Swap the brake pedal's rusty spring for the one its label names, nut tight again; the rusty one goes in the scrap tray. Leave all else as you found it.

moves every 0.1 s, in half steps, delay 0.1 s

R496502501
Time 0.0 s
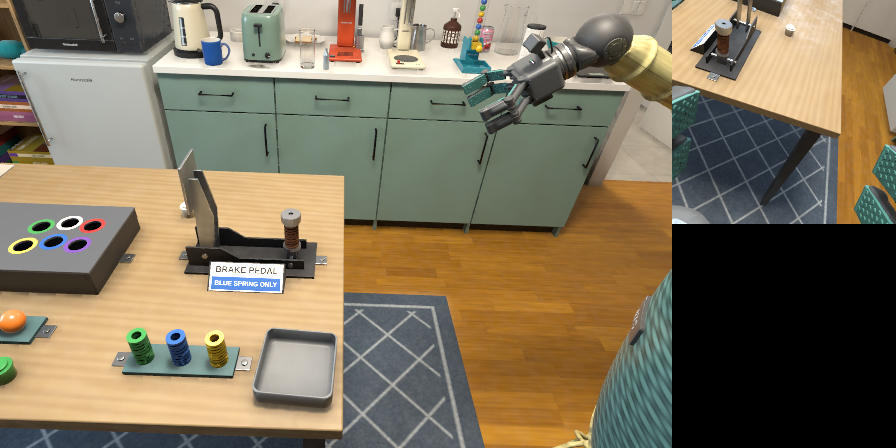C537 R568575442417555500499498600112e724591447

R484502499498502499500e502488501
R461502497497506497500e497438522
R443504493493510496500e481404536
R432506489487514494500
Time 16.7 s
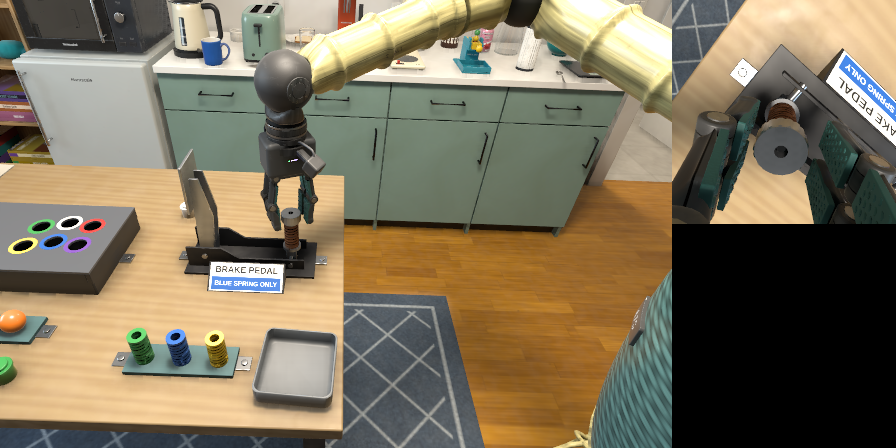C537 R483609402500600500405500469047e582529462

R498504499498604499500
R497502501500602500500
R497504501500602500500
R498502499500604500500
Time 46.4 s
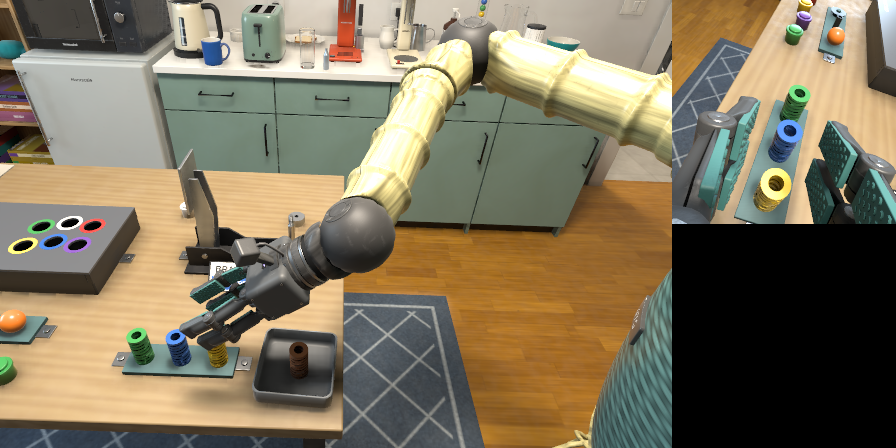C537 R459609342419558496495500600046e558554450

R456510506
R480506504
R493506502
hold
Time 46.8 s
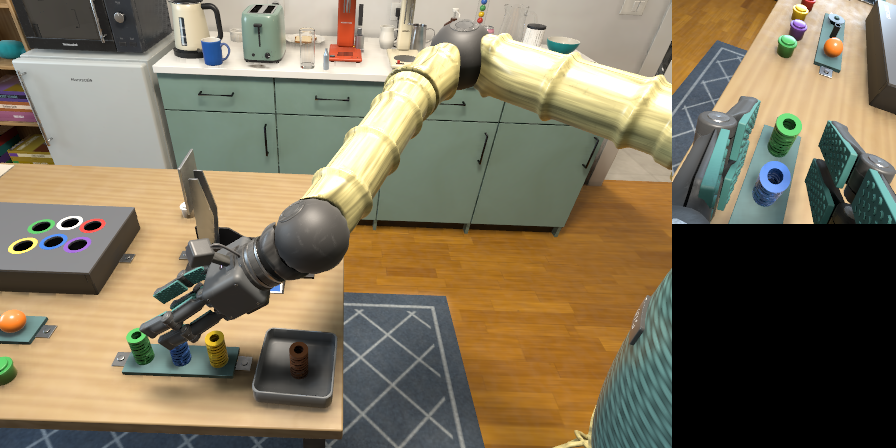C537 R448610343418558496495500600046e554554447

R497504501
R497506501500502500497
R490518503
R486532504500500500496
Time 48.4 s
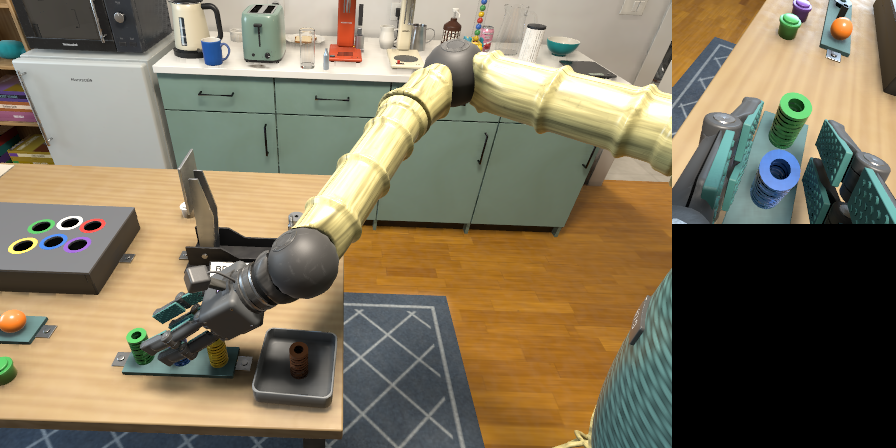C537 R445621344418557497496500600042e553562446

R497504501500500500460
R498502499500500500472
hold
hold
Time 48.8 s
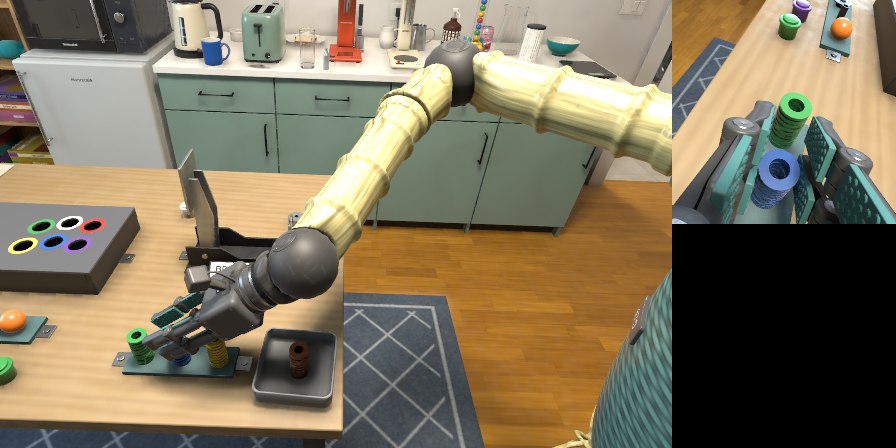C537 R445621344418557497496500600026e553562446

R497504501
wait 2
R497482501
R497460501
R497436501e506452506
R499422504
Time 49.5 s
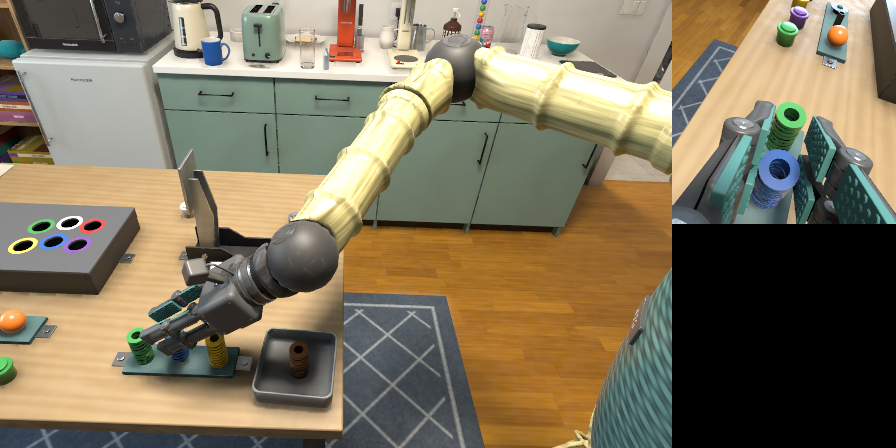C537 R445617344418557497496500600025e553559446

R505420516500504500500
R514426534500506500500
R526446566500512500500
R538466593498518499500
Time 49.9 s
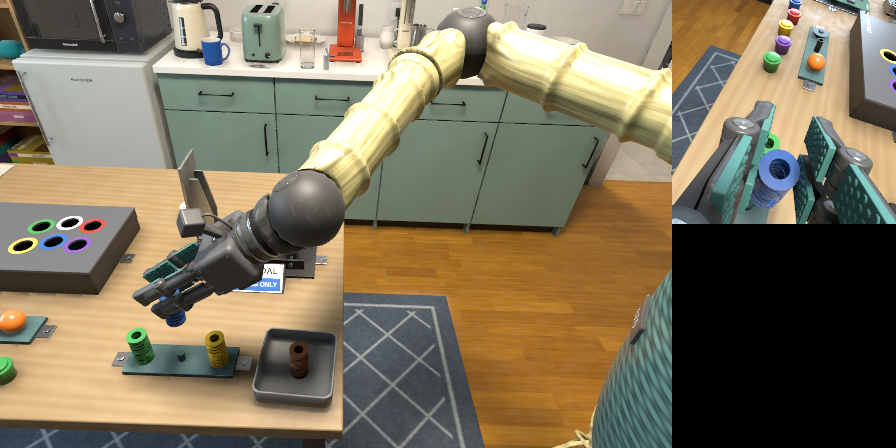C537 R447600347418557499498500600025e557548449

R548482607498522499500
R555490612500524500500
R560494609501524498500
R565492607501524498500e587490547
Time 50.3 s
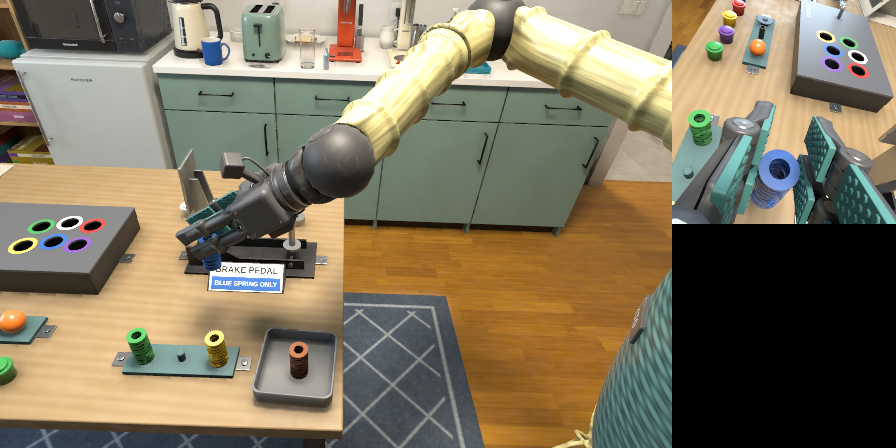C537 R457594369419557510513501599025e573544460

R568492604501526498500e587488543
R569494600500526500500e588488539
R566496586500522500500
R557504568501518498500
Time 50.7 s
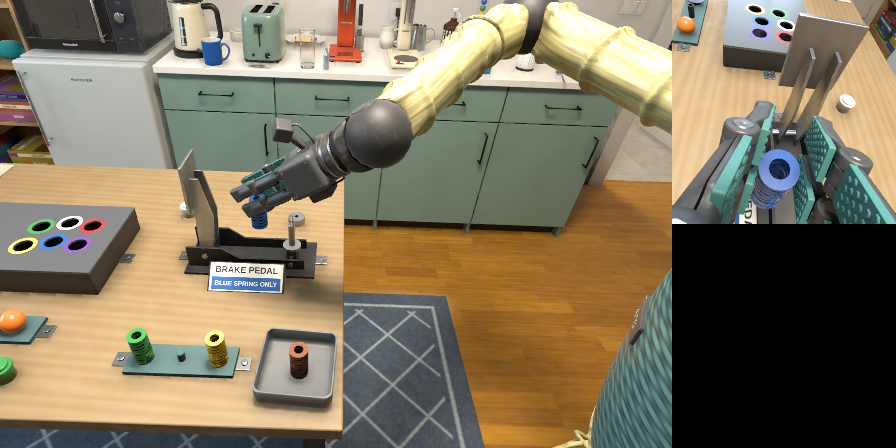C537 R470592389421557523528501596025e591543470

R537512547501514498500
R520518528
R507516511500504500500
hold
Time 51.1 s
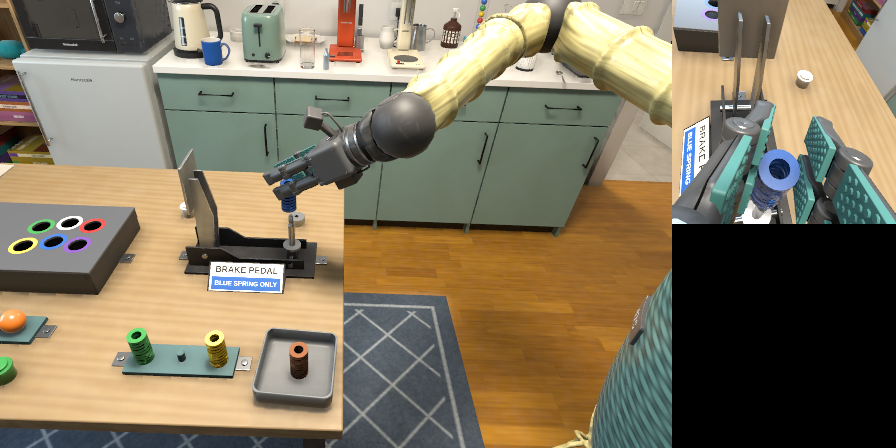C537 R481593402425558532539500592025e602543474

hold
hold
R496512501
R496522501
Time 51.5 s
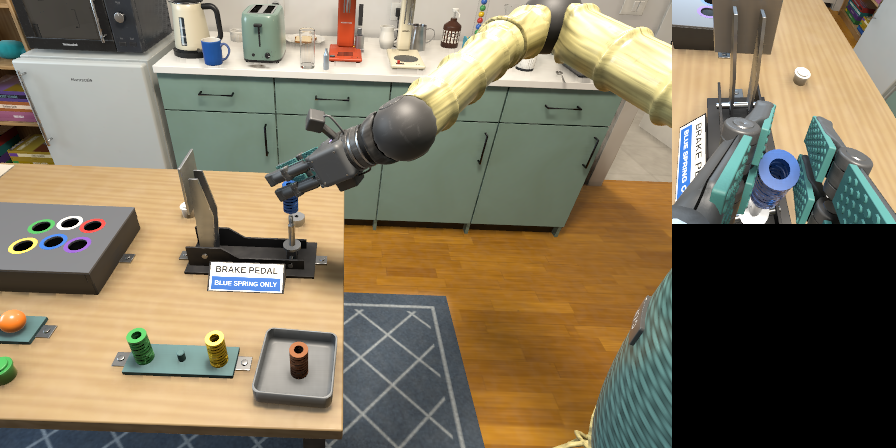C537 R482593403425557533540501591025e602544474

R496530499
R498532499
R498542499
R497556501
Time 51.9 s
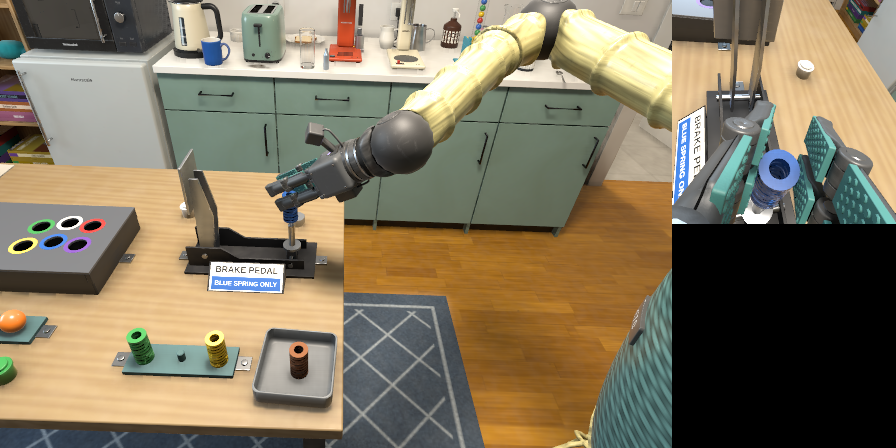C537 R481598403425557533540500591025e601547474

R497562501
R498558499
R498546499
R498530499e500518500
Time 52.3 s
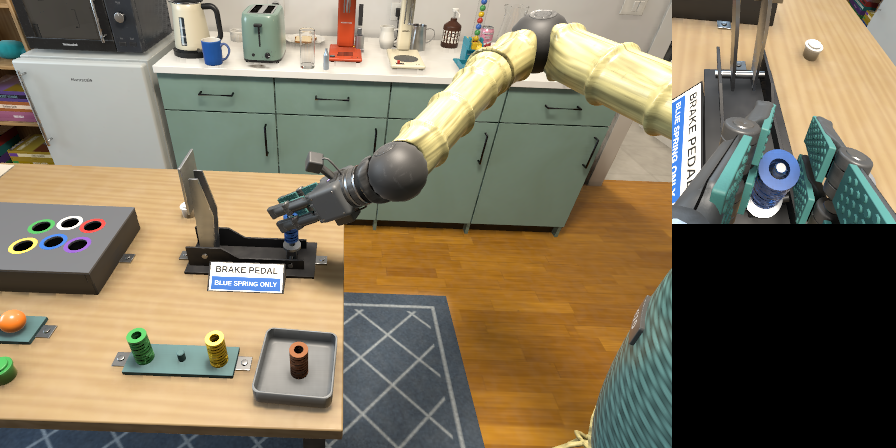C537 R481611403425557533540500591025e600553474

R498516499
hold
hold
R497506501500500500522
hold
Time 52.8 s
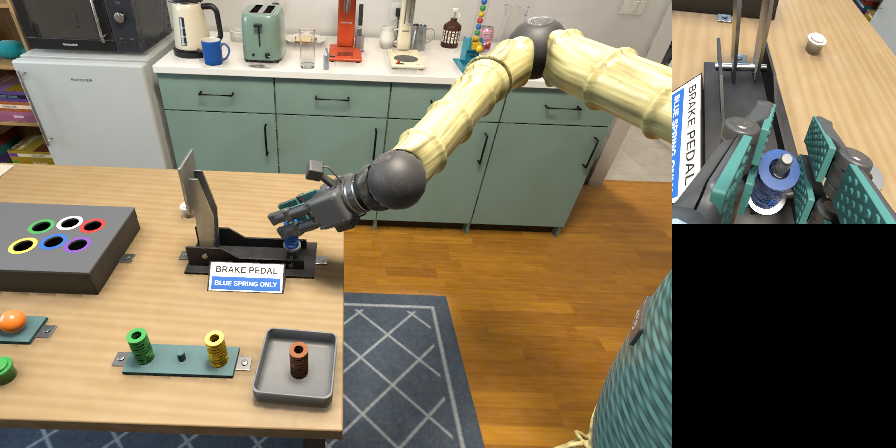C537 R481614403425557533540500591025e599556474

hold
hold
hold
hold
R500484500501500498503
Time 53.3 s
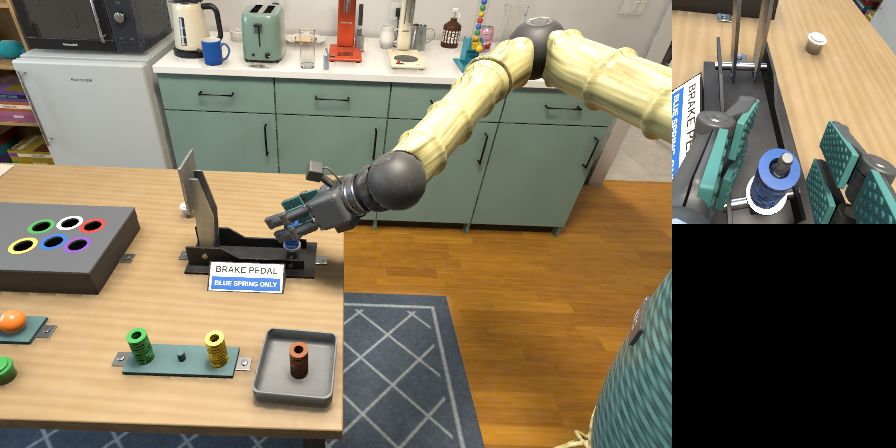C537 R481614403425557533540500591048e599557474

R503462499501500498504
R504442501505494491500
R505440510511486481500
R498458529521472463500
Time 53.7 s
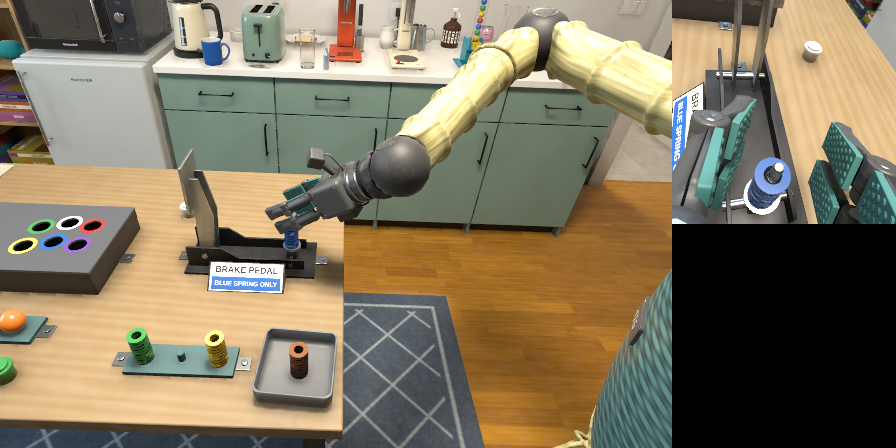C537 R482606403426559533539498592052e600550474

R496484543530460449504e518402489
R494498549530450445500e519410488
R494506547525448445500e515426488
R495506545522446448500e508440488
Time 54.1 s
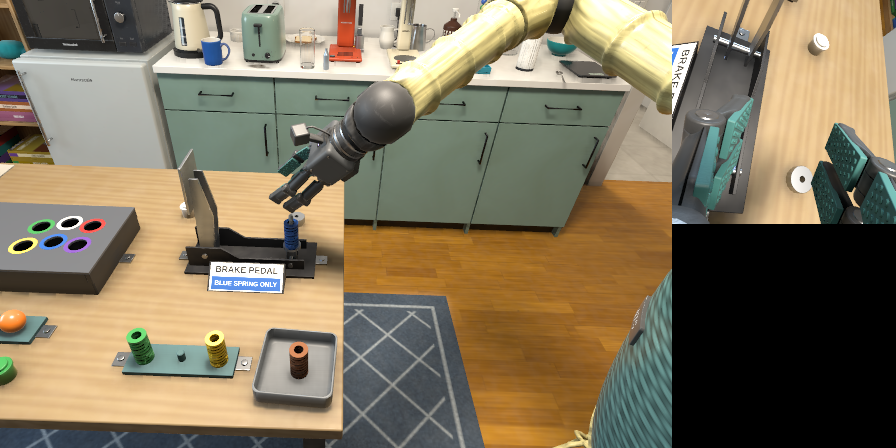C537 R482600410440575527507471596056e604532472

R496508543519444451500e501424477
R498510544514444454504e498410470
R498508542511444457500e497438478
R499510540506444458500
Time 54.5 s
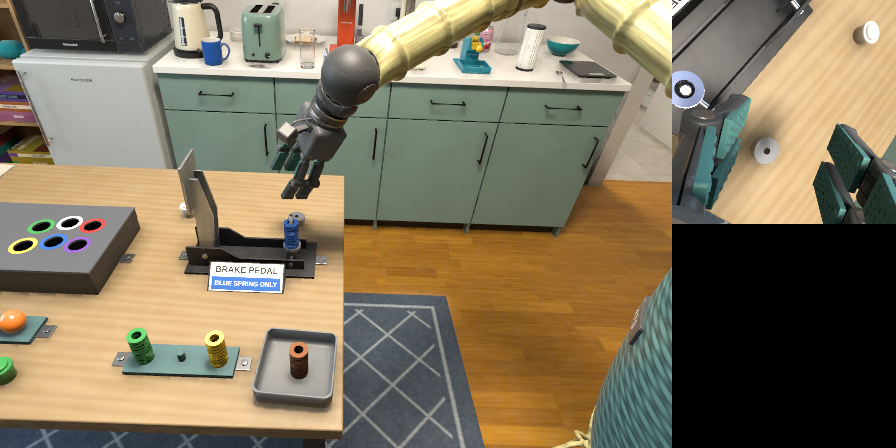C537 R482601420460590518457464583060e603518468

R500524542504440459500
R499538540498438461500
R500550532495438465500
R499564523494444468503
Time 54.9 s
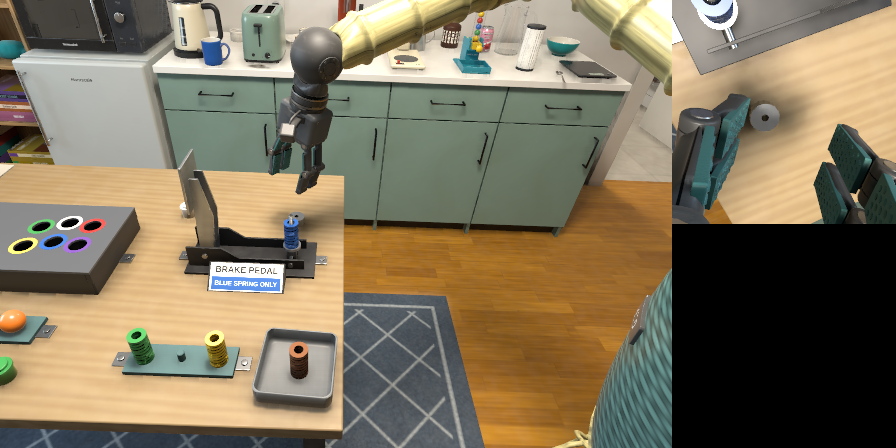C537 R482605428483598508418481554060e598519466

R499568516495456477500
R497556508496472486500
R499536502498486493500
R500518500499494497500
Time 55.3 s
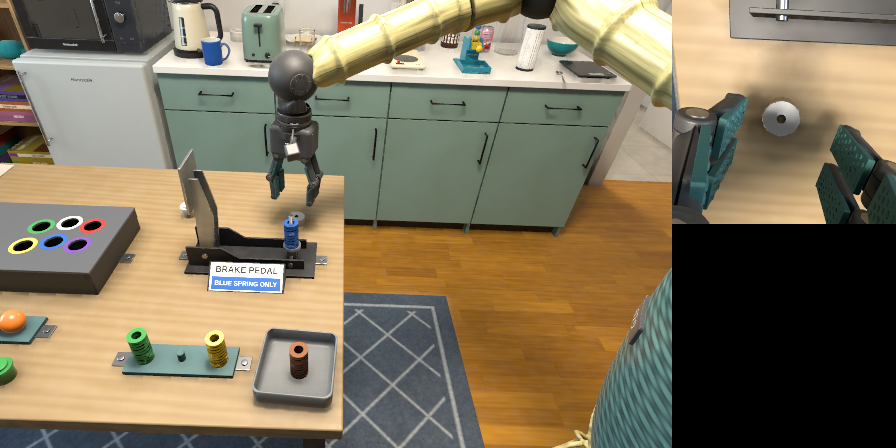C537 R482618432499600501403499525063e591527466

hold
R497502501
hold
R497510501500500500494
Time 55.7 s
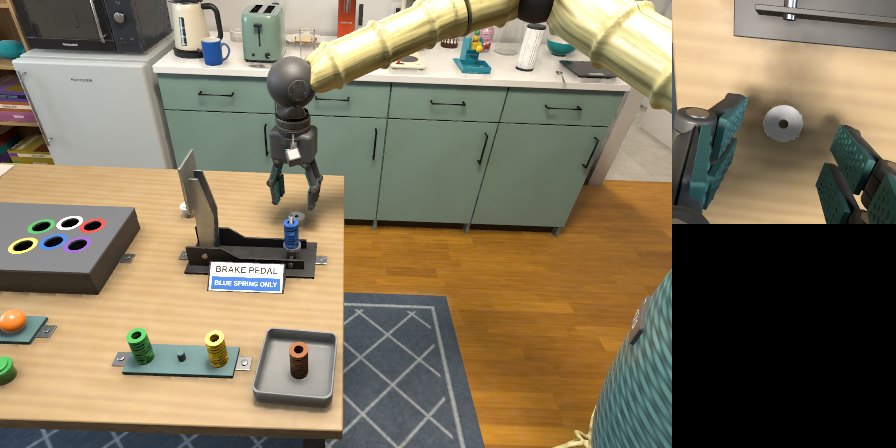C537 R483620432500600500402500522063e590528466

R497528501
R499544502500500500495
R497550501
R498546499
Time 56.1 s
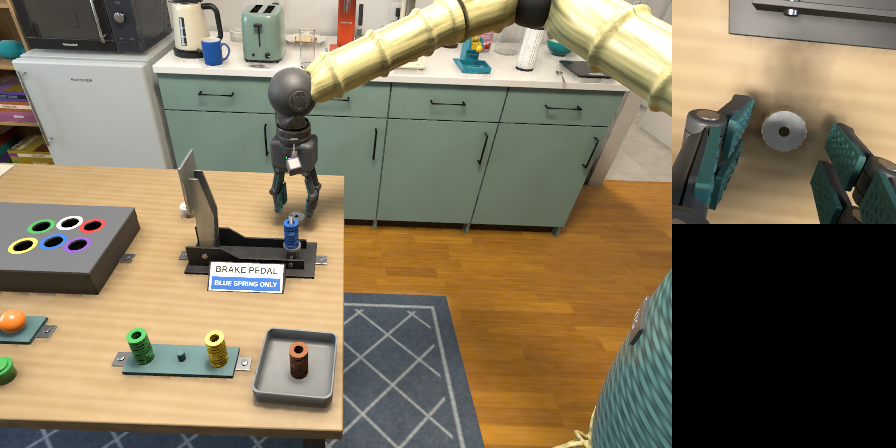C537 R483626432500600500402500522055e589531466

R498538499
R497528501
R497516501
hold
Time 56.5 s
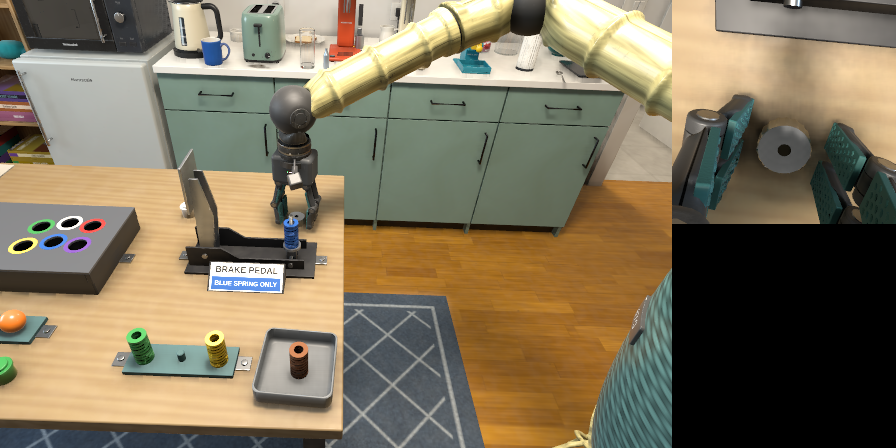C537 R483632432500600500402500522055e588534467

hold
R497504501500500500460
R497504501500500500460
R497504501500500500460
R498502499501500498464
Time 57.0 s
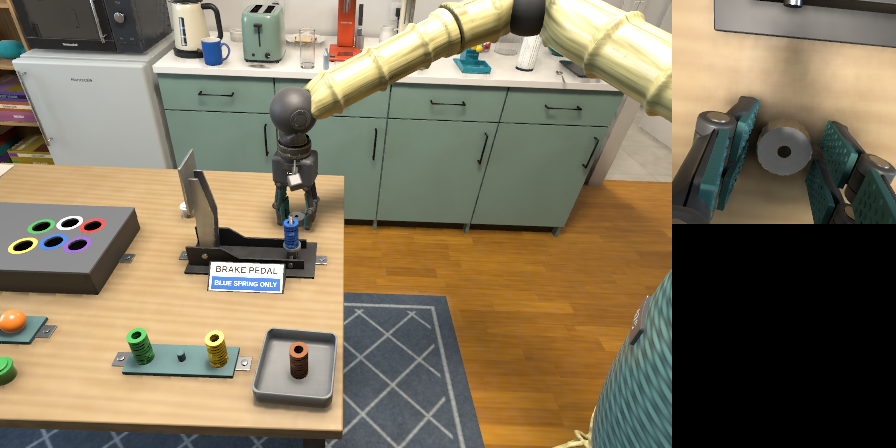C537 R483633432500600500402500522036e588534467

hold
R497504501500500500500
hold
hold
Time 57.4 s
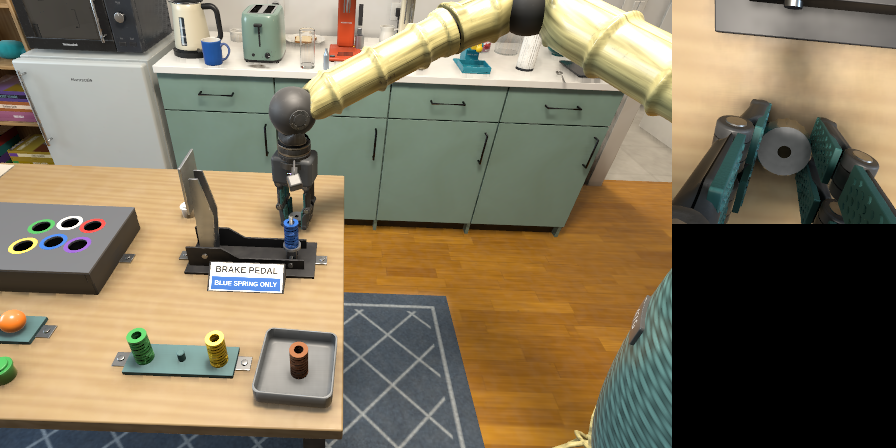C537 R483633432500600500402500522031e588534467

hold
hold
hold
R497484501500492500500e516484503
R497460501500484500500e525478507
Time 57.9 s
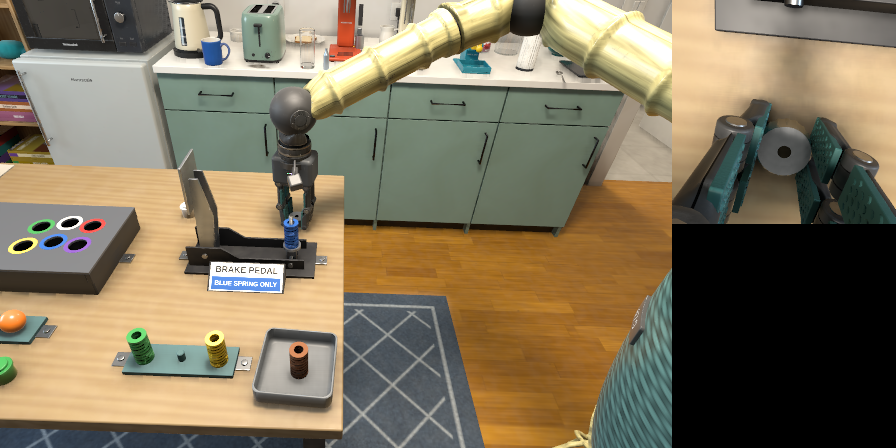C537 R483633432500600500402500522031e588534467

R496430501500474500500e528462503
R496406499500462500500
R496392492501448498500
R496394482501438498500
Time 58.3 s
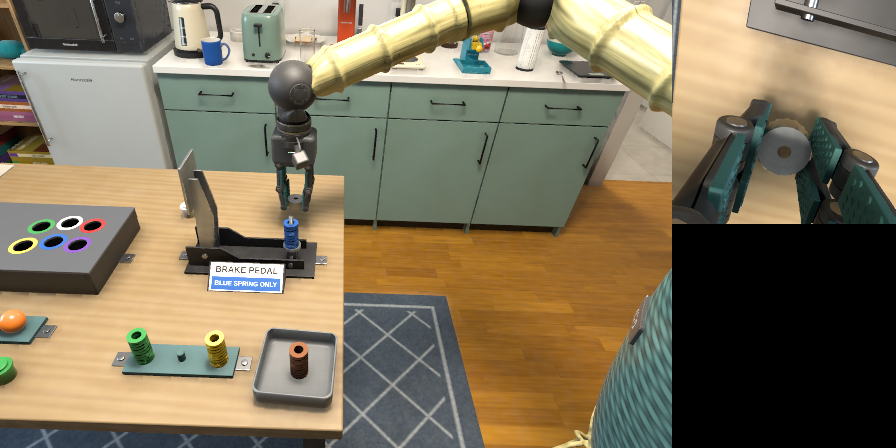C537 R483618432499600500400499502031e591529467

R495416460499426497500
R494446443499418497500
R494474430500414500500
R494492424500412500500
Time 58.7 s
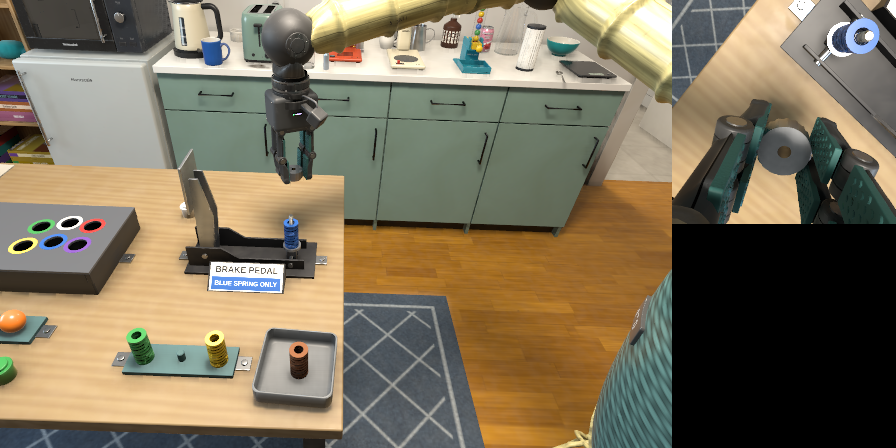C537 R482599424500600500413500451031e591522465

R499502423498416499500
R499508428498424499500
R500518445500438500500
R499526460500456500500
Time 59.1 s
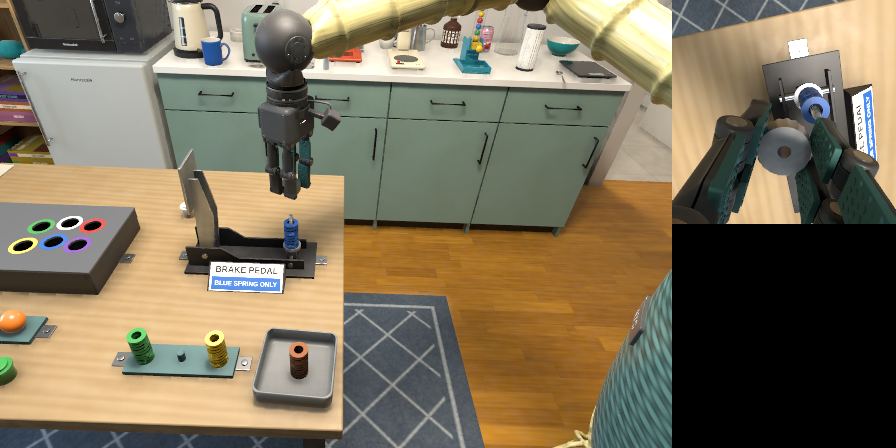C537 R483598408500600500458500409031e586523463

R498530480498476499500
R499530496
R499520502
hold
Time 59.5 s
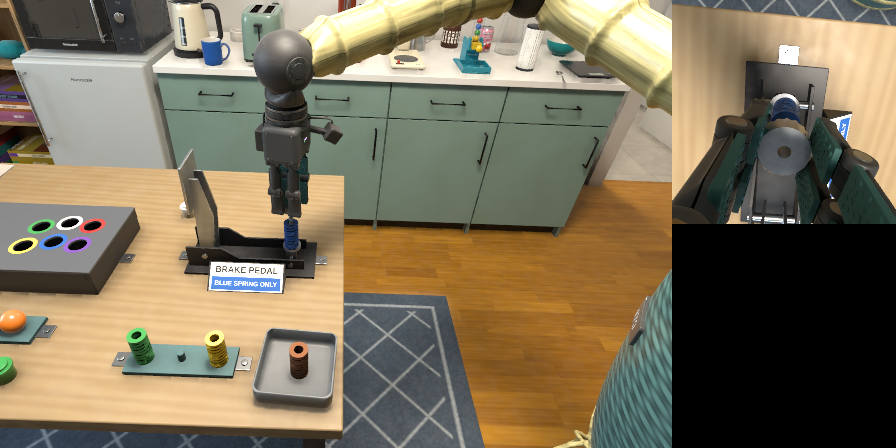C537 R483603402500600500478500402031e583526462

hold
hold
R496504501
R494508500
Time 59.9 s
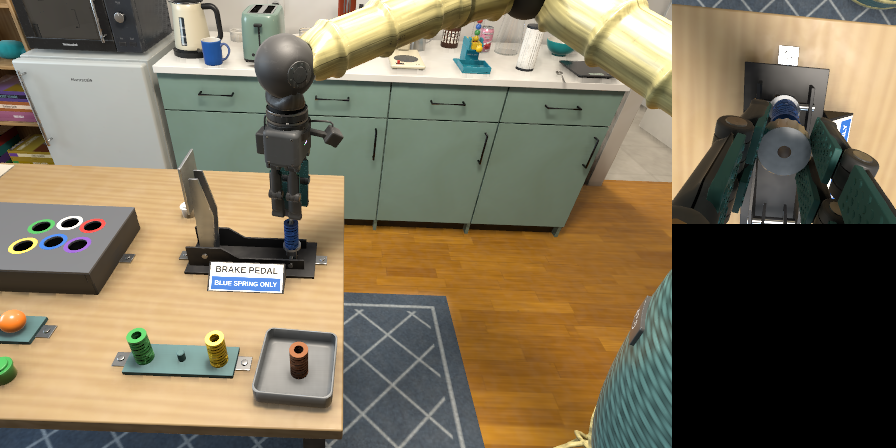C537 R483604402500600500478500402031e583526462

R496510501
R496512501
R497514501e509502505
R498514499
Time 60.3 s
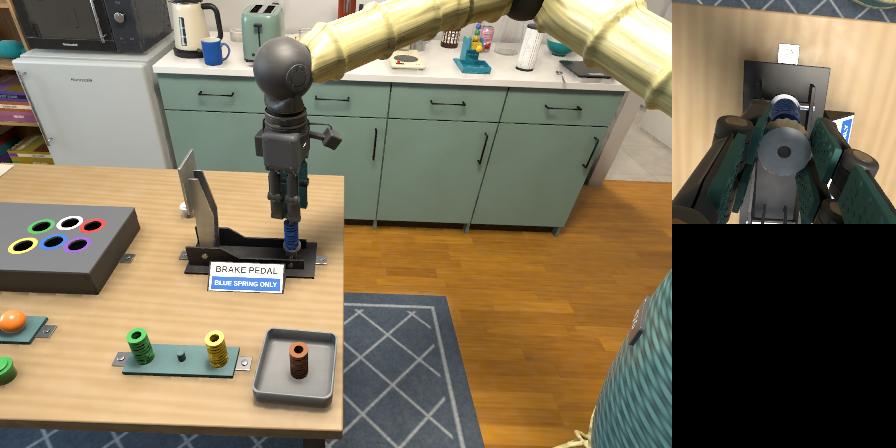C537 R483605402500600500478500402031e583527462

R497504501
hold
hold
hold
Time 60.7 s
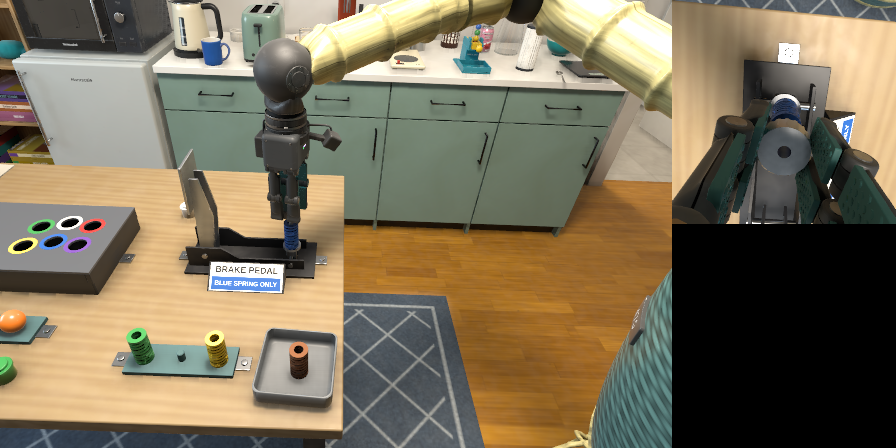C537 R482606402500600500478500402031e583528463

hold
hold
hold
R498506499
hold
R498508499
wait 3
R497508501
hold
R499508502
hold
R500508500
R496506499
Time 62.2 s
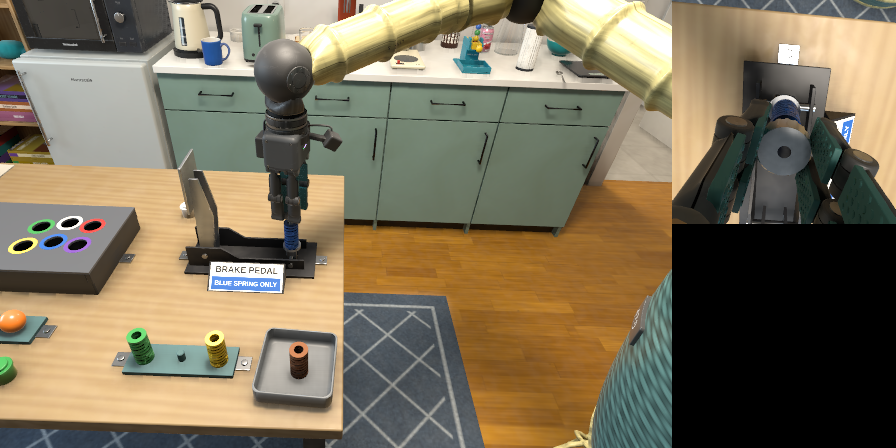C537 R483606402500600500478500402031e583528463

R496504499
R497506501
R497508501
R497508501
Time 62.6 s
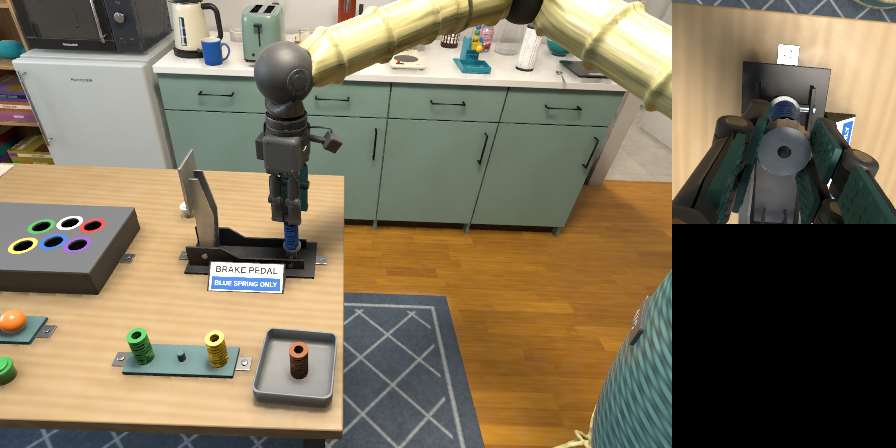C537 R483607402500600500478500402031e583528463

R497508501
R498508499
R498508499
R496508501
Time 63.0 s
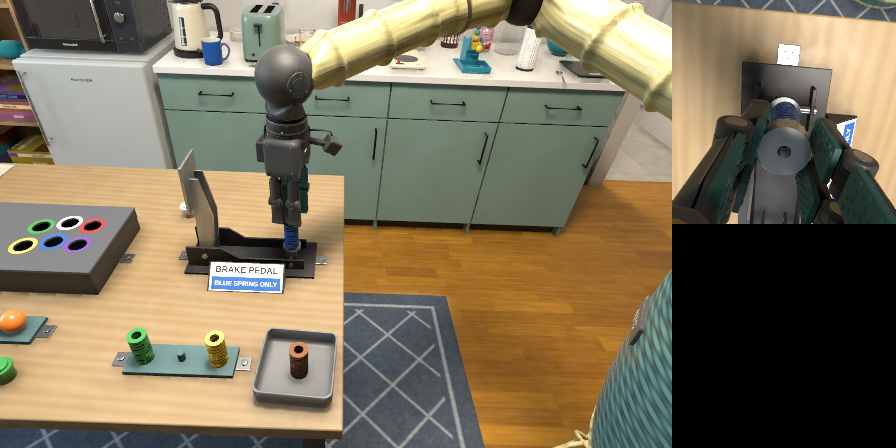C537 R483608402500600500478500402031e583529463

R496508501
R496508501
R497510501
hold
hold
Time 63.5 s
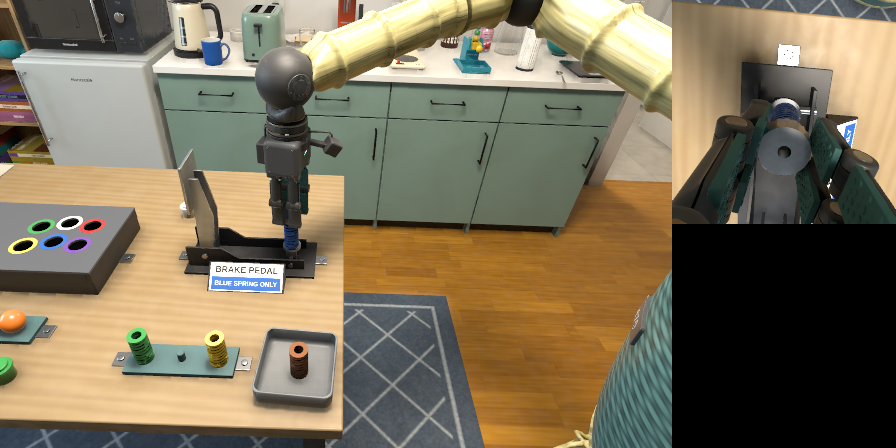C537 R483608402500600500478500402031e583529463

hold
R497508501501500498500
hold
hold
R497504501500500500500
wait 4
R497504501500544500500
R497504501500586500500
R497504501500602500500
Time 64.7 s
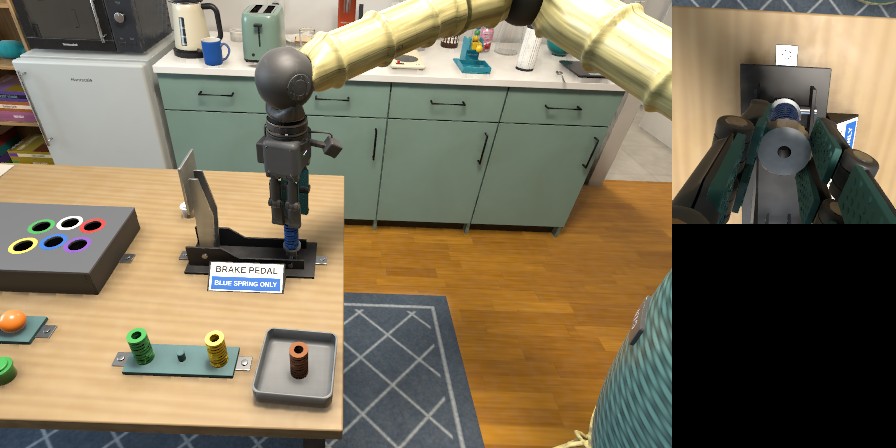C537 R483608402500600500466500406031e583529463

R497504501500604500500
R497504501500604500500
R497504501500604500500
R497504501500604500500e507466492
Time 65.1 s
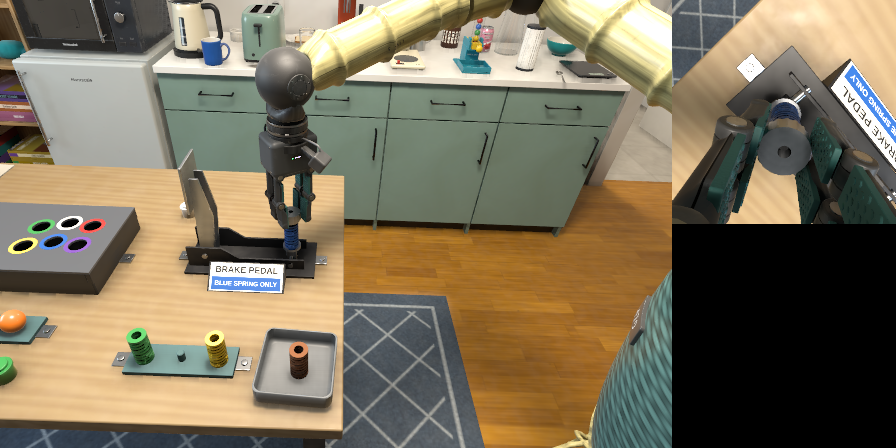C537 R483608402500600500410500456031e582523461

R497504501500604500500
R497504501500604500500
R497504501500604500500
R497504501500602500500
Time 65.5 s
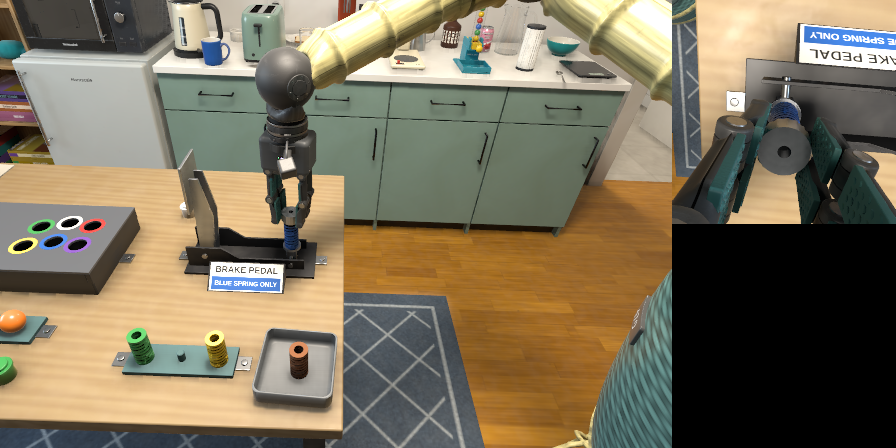C537 R483608402500600500405500532031e582518459

R497504501500604500500e506464487
R497504501500604500500
R497504501500604500500
R497504501500604500500
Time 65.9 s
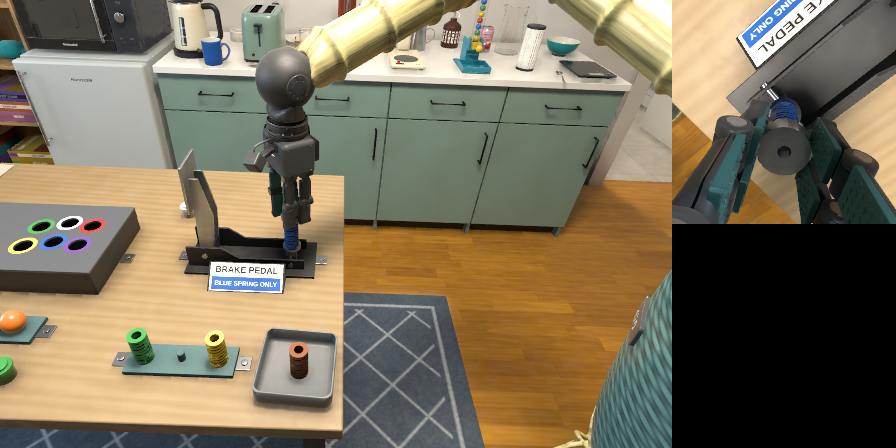C537 R483608402500600500446500584031e581513456

R497504503500608500500
R497504503500610500500
R497504503500608500500
R497504503500608500500
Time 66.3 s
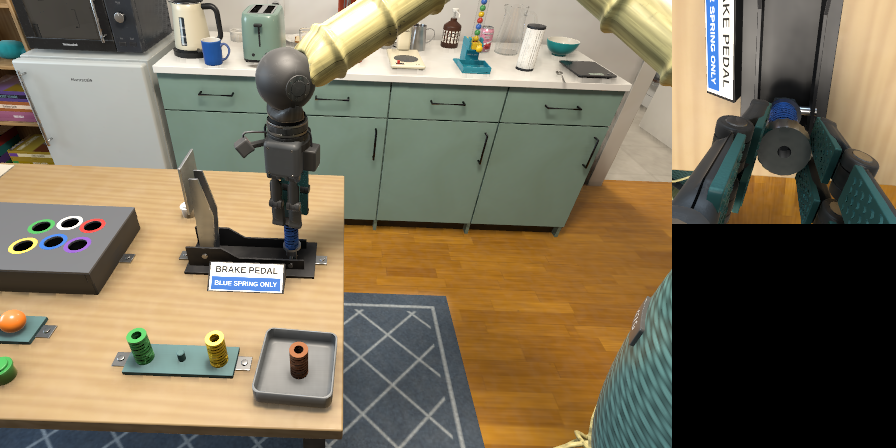C537 R483608402500600500532500595031e580505452

R497504503500610500500
R497504503500610500500
R497504503500610500500
R497506503501608498500
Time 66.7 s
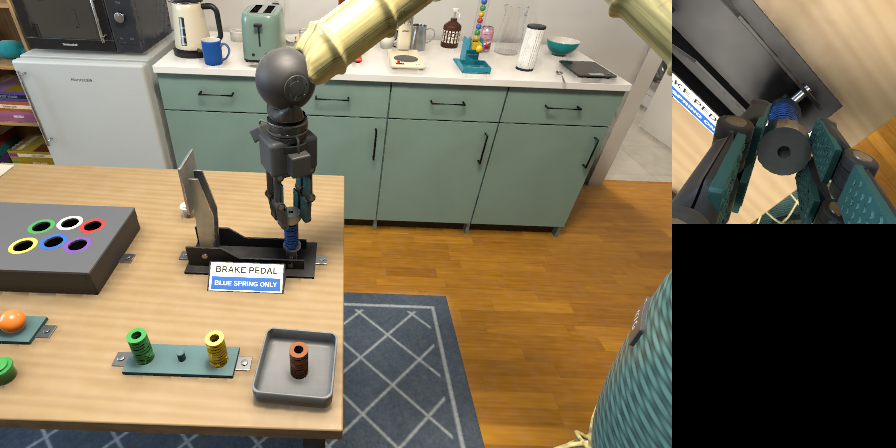C537 R483609402500600500591500542031e578497445

R497506503501608498500
R499506504503608499500
R499506504503610499500
R499506504501592498500
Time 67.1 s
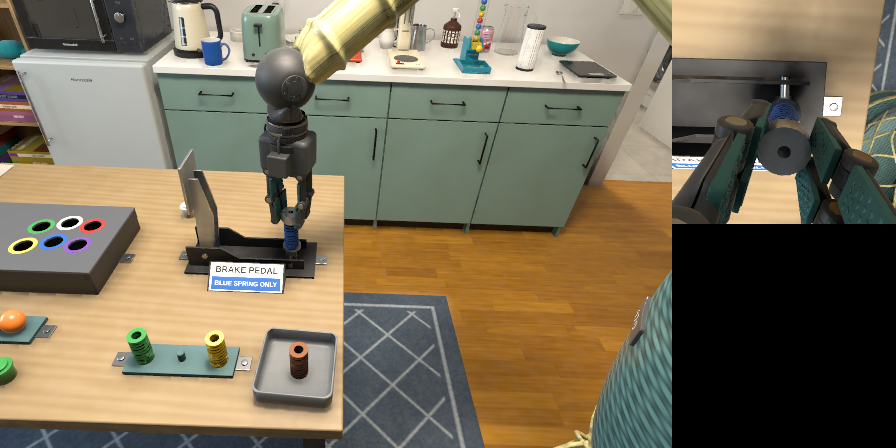C537 R483609402500600500593500463031e575487436

R499506504501552498500
hold
hold
R497504501500500500500
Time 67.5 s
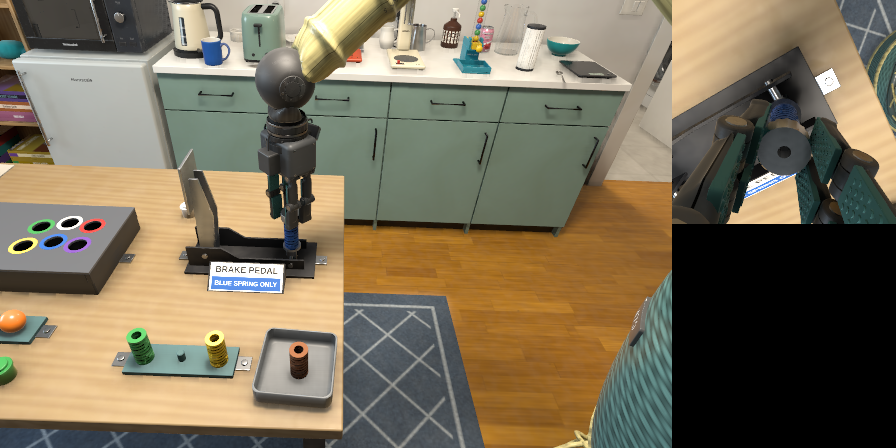C537 R483609402500600500568500427031e574482430

hold
hold
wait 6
R497504501500506500515
R499506504501502498500
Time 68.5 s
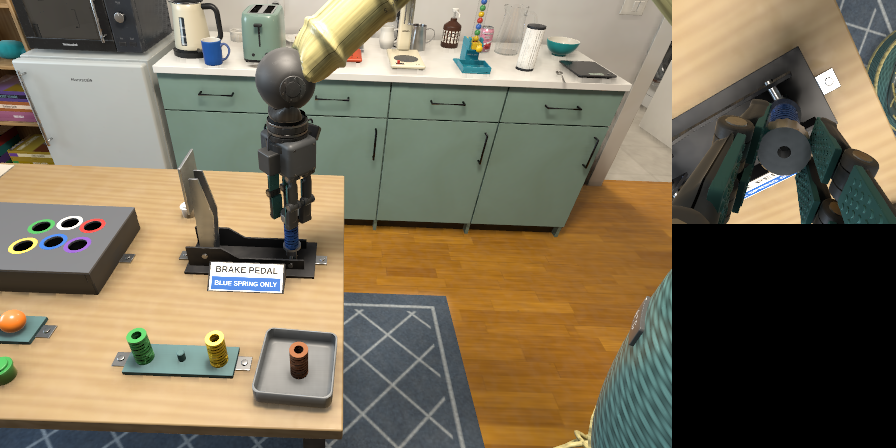C537 R483609402499600500568500427031e574482430

R497506503501462498500
R497504501500416500500
R497504501500394500500
R497502501500392500500
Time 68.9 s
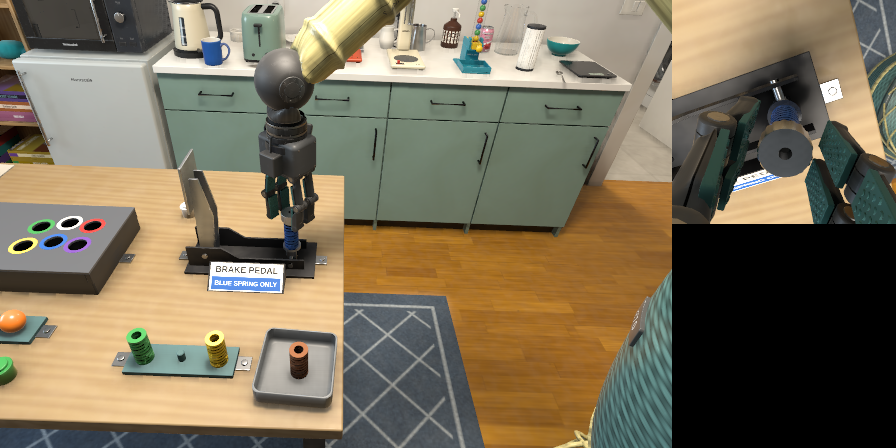C537 R483609402500600500580500440046e575485434

R496504499500392500500
R498504499500390500500
R499504502500390500500
R497504503498392499500
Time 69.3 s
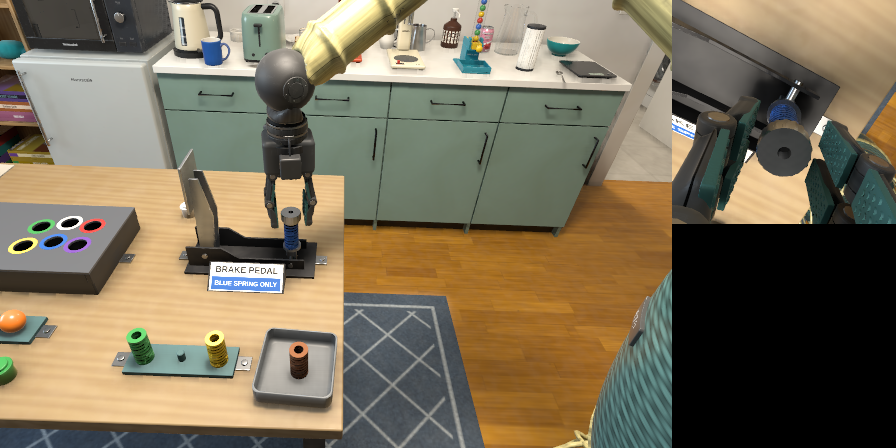C537 R483609402500600501598500518046e578495444

R496504501498392499500
R496504501500392500500
R498504499500390500500
R498504499500392500500
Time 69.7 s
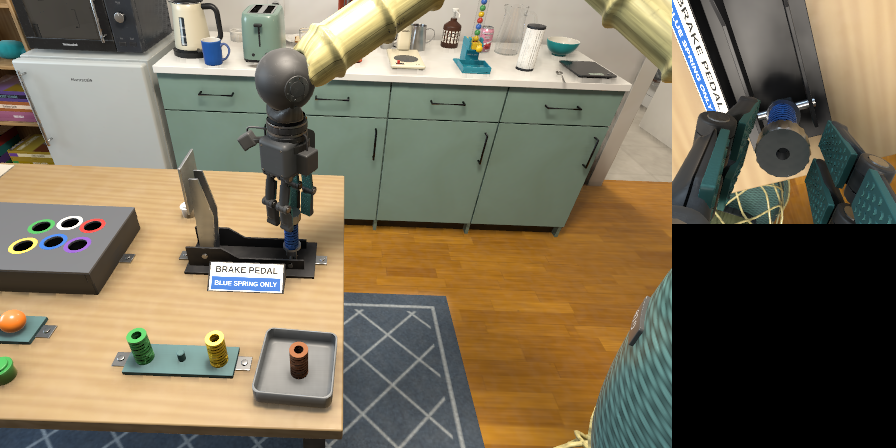C537 R483609402500600500546500589046e580504451

R497504501500394500500
R497504501500396500500
R497504501500396500500
R497504501500396500500
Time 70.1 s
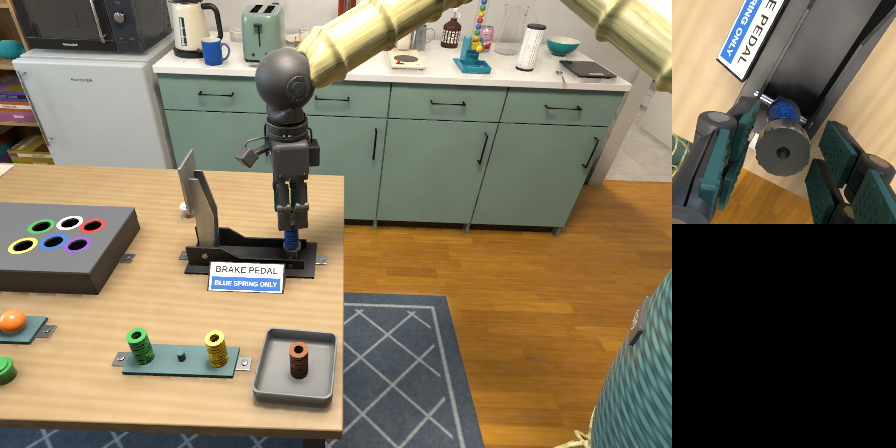C537 R483609402499600500468500595046e581512455

R497504501500396500500
R498504499501396498500
R498504499501396498500
R497504501500398500500
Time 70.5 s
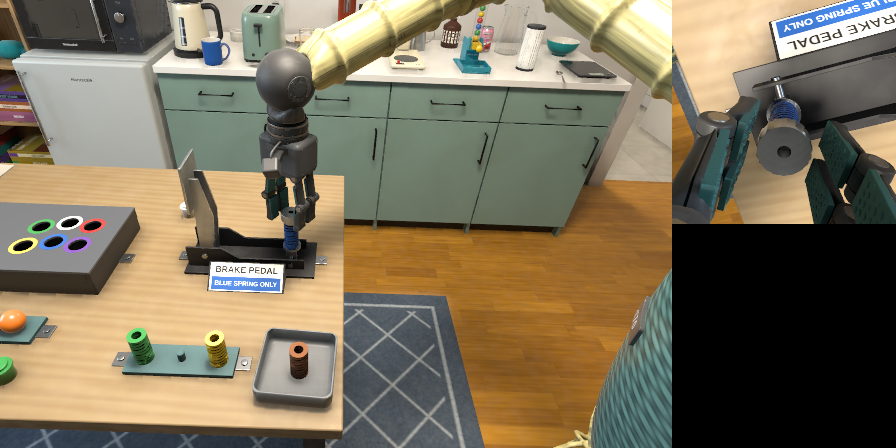C537 R483609402500600500411500545046e582518458

R497504501498398499500
R497502501498396499500
R496504501500394500500
R496504501500396500500
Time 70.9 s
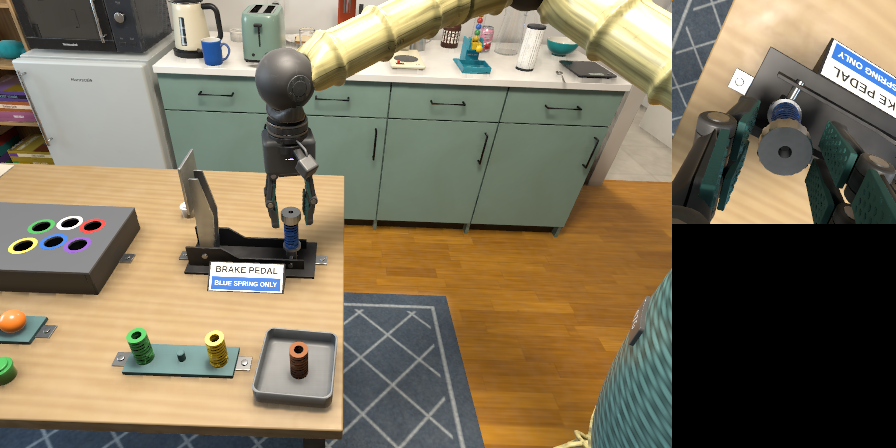C537 R483609402500600499405500470046e582523461

R498504499500398500500e509516510
R498504499500396500500
R497504501500410500460
R497504501500446500460
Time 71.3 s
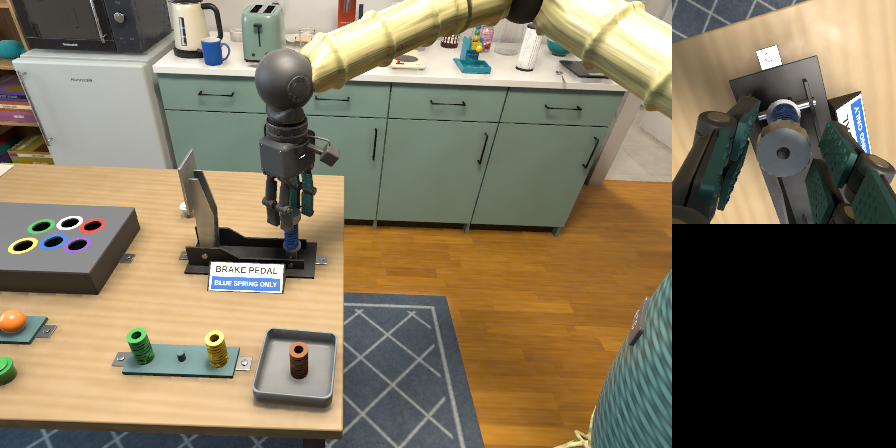C537 R483609402500600500453500411046e582529462

R497504501500492500460
R497504501500548500490
R497504501500588500490
R497504501501602498490
